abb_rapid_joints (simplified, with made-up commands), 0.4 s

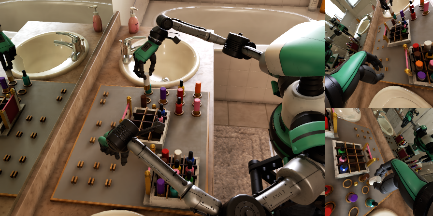R joints 81 54 -48 81 88 -80 -22, 603 -284 179, 1 -1 -100, 72 70 0, 17, tips 15 28 124, 24 60 126, 6 62 125, -10 43 56, -22 42 51. L joints 95 47 -64 78 101 -79 -30, 600 197 204, 0 -1 -100, -50 87 -1, 14, tips 15 -32 124, 24 -61 125, 6 -61 126, -10 -40 66, -21 -40 59. Torso joints 211. Base. Camera 391 873 972, 10 -76 -64, -99 -12 -1
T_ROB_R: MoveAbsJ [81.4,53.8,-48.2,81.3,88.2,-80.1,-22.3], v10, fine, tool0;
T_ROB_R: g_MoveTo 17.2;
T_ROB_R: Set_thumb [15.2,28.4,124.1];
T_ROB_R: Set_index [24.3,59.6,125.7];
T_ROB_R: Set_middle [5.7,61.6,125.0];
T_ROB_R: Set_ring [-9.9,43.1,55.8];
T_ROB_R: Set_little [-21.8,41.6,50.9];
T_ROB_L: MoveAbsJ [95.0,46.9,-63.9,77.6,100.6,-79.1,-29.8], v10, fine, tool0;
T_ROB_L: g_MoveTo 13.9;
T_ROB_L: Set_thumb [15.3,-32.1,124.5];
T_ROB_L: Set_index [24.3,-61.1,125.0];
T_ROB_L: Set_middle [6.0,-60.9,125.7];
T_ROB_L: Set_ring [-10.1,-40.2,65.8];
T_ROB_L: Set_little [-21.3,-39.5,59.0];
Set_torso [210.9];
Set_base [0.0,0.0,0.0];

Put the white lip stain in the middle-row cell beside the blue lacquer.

T_ROB_R: MoveAbsJ [79.9,51.9,-49.6,93.8,82.9,-78.3,-7.2], v200, fine, tool0;
T_ROB_R: g_MoveTo 2.2;
T_ROB_R: Set_thumb [17.2,45.4,119.1];
T_ROB_R: Set_index [22.3,48.5,121.9];
T_ROB_R: Set_middle [5.7,55.5,122.0];
T_ROB_R: Set_ring [-10.1,43.4,55.6];
T_ROB_R: Set_little [-21.1,40.8,51.6];
T_ROB_L: g_MoveTo 13.8;
T_ROB_L: Set_thumb [15.3,-32.2,124.4];
T_ROB_L: Set_middle [5.9,-60.8,125.7];
T_ROB_L: Set_ring [-10.2,-40.2,65.1];
T_ROB_L: Set_little [-21.7,-39.5,58.3];
Set_base [0.1,-0.1,0.0];
